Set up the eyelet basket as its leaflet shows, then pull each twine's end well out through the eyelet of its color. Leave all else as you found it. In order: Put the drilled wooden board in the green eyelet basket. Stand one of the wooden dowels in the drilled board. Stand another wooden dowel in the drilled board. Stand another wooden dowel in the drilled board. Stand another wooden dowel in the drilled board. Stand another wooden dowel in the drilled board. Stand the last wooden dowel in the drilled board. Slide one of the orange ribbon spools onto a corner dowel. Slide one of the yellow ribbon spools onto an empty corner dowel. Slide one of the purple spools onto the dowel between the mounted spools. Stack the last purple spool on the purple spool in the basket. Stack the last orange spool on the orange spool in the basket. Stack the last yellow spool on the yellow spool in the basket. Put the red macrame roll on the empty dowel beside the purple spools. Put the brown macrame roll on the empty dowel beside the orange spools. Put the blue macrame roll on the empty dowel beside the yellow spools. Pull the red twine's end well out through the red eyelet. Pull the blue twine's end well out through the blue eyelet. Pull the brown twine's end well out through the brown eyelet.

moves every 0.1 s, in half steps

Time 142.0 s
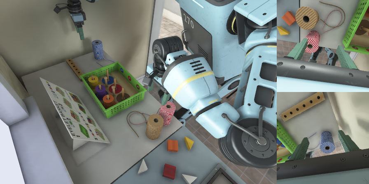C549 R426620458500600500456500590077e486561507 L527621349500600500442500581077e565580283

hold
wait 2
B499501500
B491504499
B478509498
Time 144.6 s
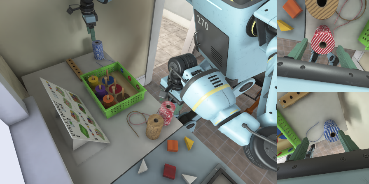C549 R442620457500600500457500591077e502561505 L541636347500600500442500582077e583586282

L500544500
L500534500
L500518500
hold
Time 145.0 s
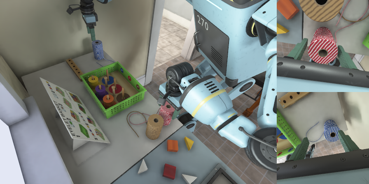C549 R442620457500600500457500591077e502561505 L541643347500600500442500582077e585588283

hold
L500500500500500500495
hold
L500500500500500500495
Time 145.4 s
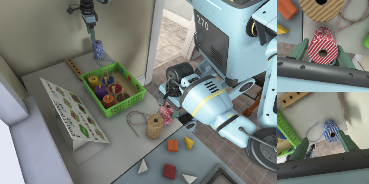C549 R442620457500600500457500591077e502561505 L541643347500600500442500582072e585588283

hold
L500500500500500500495
hold
L500500500500500500495
hold
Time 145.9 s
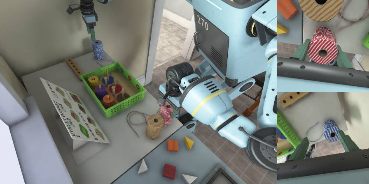C549 R442620457500600500457500591077e502561505 L541643347500600500442500582063e585589283

L500494500
L500478500500506500500
L500456500500516500500
L500428500500526500500e482466487
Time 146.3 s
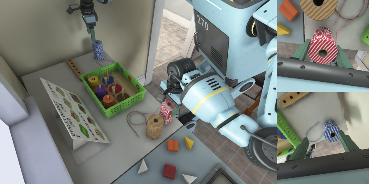C549 R442620457500600500457500590077e502561505 L542637347500600500449500586063e584587283

L500410500500532500500e475458488
L500404500500534500500e474456489
L498404501500536500500e469450489
L498404501500536500500e468436488
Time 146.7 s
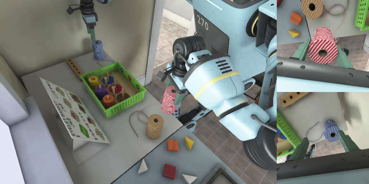C549 R442621457500600500457500591077e502561505 L541616347500600500474500597063e578577280

L499404494500536500500e475420484
L498408480500536500500e494420481
L497412465500534500500e514436479
L493414449500534500500e532434476
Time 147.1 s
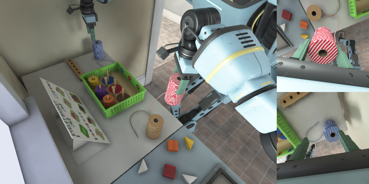C549 R442620457500600500457500591077e502561505 L541596342500600500501500600063e576561276

L492418439500536500500e542438477
L490418435500536500500e542448482
L489428442500534500500e535460485
L486454466498534501500e513470495
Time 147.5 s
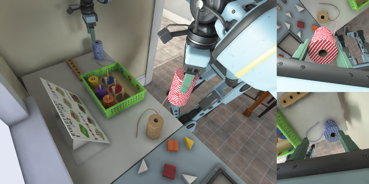C549 R442621457500600500457500590077e502561505 L539580329500600501528499596063e585549272

L481490499498534501500e487488505
L473530535499532498500e458510514
L467558561499530498500e434528525
L457558571500530500500e420532537
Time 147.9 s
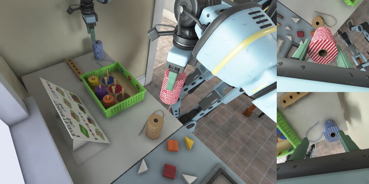C549 R442621457500600500457500591077e502561505 L532588337501600500551500586063e577551275

L447546574501530502500e418528542
L439538576501532502500e415522553
L436534576500534500500e418520558
L435530574500534500500e424516562
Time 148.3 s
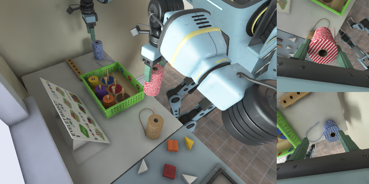C549 R442620457500600500457500591077e502561505 L519596354500600500571500571063e558556286

L435530574500534500500e431516565
L434530575500534500500e433514570
L434530575500534500500e441512571
L433530573501534502500e448512572
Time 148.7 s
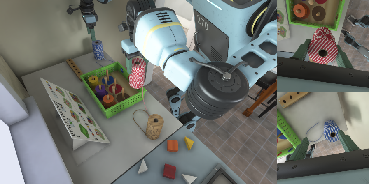C549 R442620457500600500457500591077e502561505 L504604370501600500587500550063e544559302

L434530572501534502500e452510576
L435530574500534500500e455508581
L433528573500532500500e459504584
L431528565501532502500e465502583
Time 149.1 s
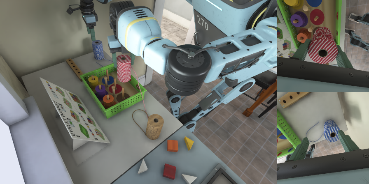C549 R442621457500600500457500591077e502561505 L490611386501600500597499526063e534561320

L435526551501532502500e475502575
L446518530501524502500e484500554
L462512509500516500500e492498532
L479502500
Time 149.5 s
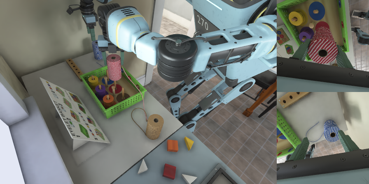C549 R442620457500600500457500591077e502561505 L480616392501600500600500510063e530562333

hold
hold
hold
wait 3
R505506509 L500508500
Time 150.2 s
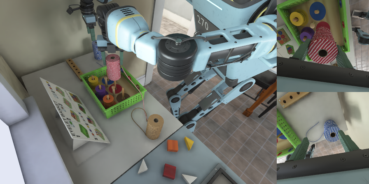C549 R442620457500600500457500591077e502561505 L479615392500600500600500510063e529562333

R509514520 L501518502
R512524535 L502524504
R515528544 L501526502
R514524538 L503538501
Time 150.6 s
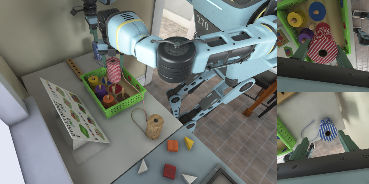C549 R444625464500600500457500591077e505563511 L479621392500600500600500510063e530565334

R509518525 L502548499
R504508512 L500554500
L500554500
L500542500
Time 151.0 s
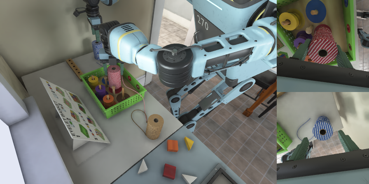C549 R446627467500600500457500590077e507564514 L479633392500600500600500510063e531571335

L500528500
L500518500
L502516499500500500510
L500508500500500500509
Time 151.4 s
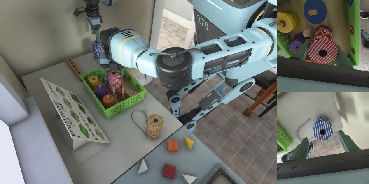C549 R446627467500600500457500590077e507564514 L479638392500600500600500510068e532573336

hold
hold
hold
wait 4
L500496500
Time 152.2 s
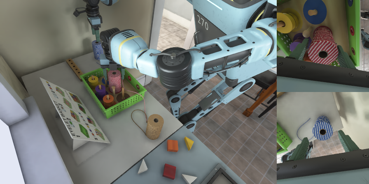C549 R446627467500600500457500590077e507564514 L479638392500600500600500510072e532574336

L500480500e496484493
L502460499
L503442494500494500500
L509436488500486500505
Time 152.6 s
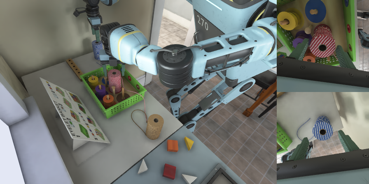C549 R446627467500600500457500590077e507564514 L480630392500600500599500512072e531569334

L515456478500476500500
L522486470500468500500
L524500469500464500500
L524500469500462500500
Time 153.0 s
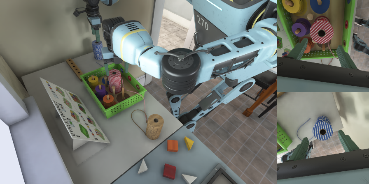C549 R446627467500600500457500590077e507564514 L484625386500600500594500534077e533569326

L524500469500462500500e516502462
L524500469500464500500e516500462
L524500469500464500500
L524502469502464499500
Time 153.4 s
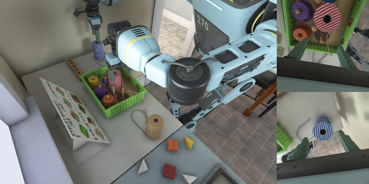C549 R446628467500600500457500590077e507564514 L490625379500600500581501559077e537569317

R500500500 L524500469502464499500
L524500469499464498500
L524502469499464498500
L524500469500464500500
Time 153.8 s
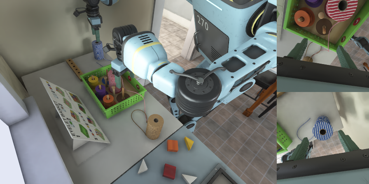C549 R446628467500600500457500590077e507564514 L495625372500600500561500579077e541571310

L524500469500464500500
L524502469500464500500
L524502469500462500500e524500469
L524500469500462500500
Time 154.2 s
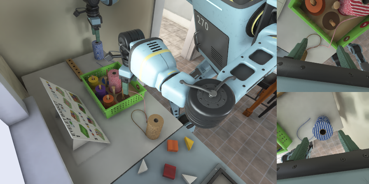C549 R446628467500600500457500590077e507564514 L500625365500600500536500593077e547573303

L524500469500464500500
L524502469500464500500
L524502469500464500500
L526502468500464500500
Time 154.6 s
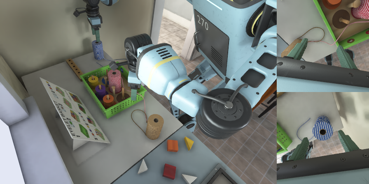C549 R446628467500600500457500590077e507564514 L506625358500600500509500600077e553574296

L524502469500464500500
L524502469499464498500
L524500469499464498500
L524502469500464500500
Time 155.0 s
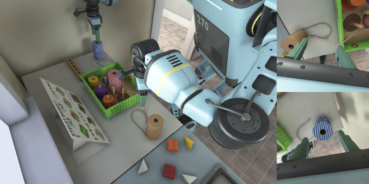C549 R446628467500600500457500590077e507564514 L511626351500600500481500598077e559575291

L524502469500464500500e533496473
L524500469500464500500e531492474
L523500467500464500500
L524502469500464500500
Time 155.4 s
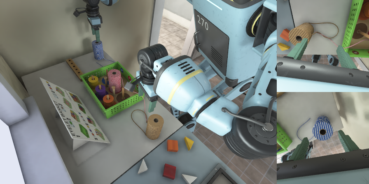C549 R446628467500600500457500590077e507564514 L516626344500600500454500589077e567574285

L524502469500464500500
L524502469500464500500
L524502469500464500500
L524502469500464500500
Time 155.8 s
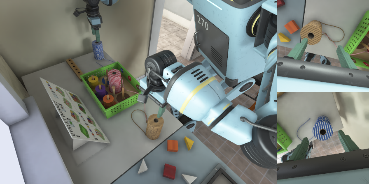C549 R446628467500600500457500590077e507564514 L522626337500600500431500572077e575573280

L524500469500464500500
L523500471500466500500
L517500477500474500500
L512500484500482500500
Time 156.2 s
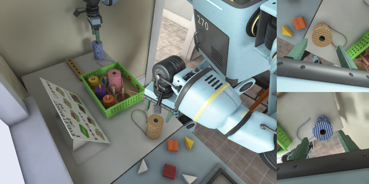C549 R446628467500600500457500590077e507564514 L527626331500600500415500553077e582572277

L507500492500490500500
hold
hold
L486504517500506500495
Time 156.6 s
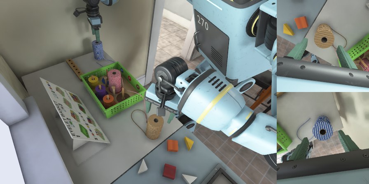C549 R446628467500600500457500590077e507564514 L527626330500600500413500549077e584572276

L472508536500512500500
L455510559500518500495e430518538
L442512577500522500500e414520551
L435514585500524500495e409522563
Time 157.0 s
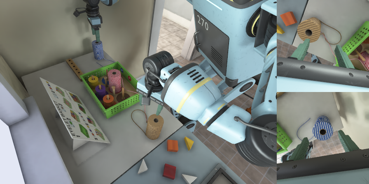C549 R446628467500600500457500590077e507564514 L518629342500600500420500560067e570576284

L435516585500526500500e415520569
L435514585500526500495e422514574
L435514585500526500500e428510578
L439518581501524502495e436508576
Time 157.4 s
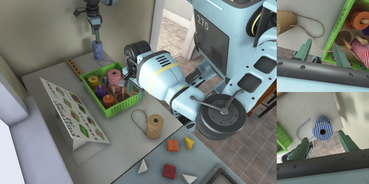C549 R446627467500600500457500590077e507564514 L504632361501600500433500575057e552579301

L449526569501520502500
L470542541500512500495
L491556516
L507560508501500502495
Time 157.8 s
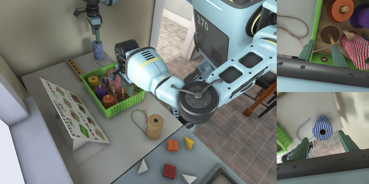C549 R446627467500600500457500590077e507564514 L495638372499600501441499581047e545582311

L518574508
L496502497499500498500
L495502491498500496500
R495496498
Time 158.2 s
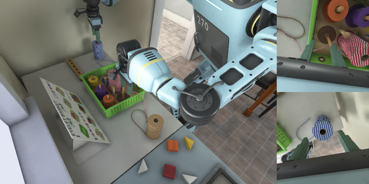C549 R446628467500600500457500590077e507565514 L494638373495600503441494581042e546584311

hold
hold
hold
L505498497497500495500
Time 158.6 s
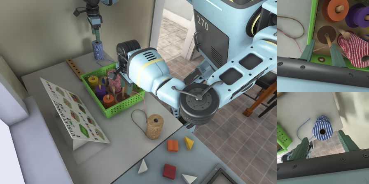C549 R446627467500600500457500590077e507564514 L495638373495600503441495581042e546583311

L509492495495500491500
L511486492495500491500
L510484490497498495500
L507490492498498496500
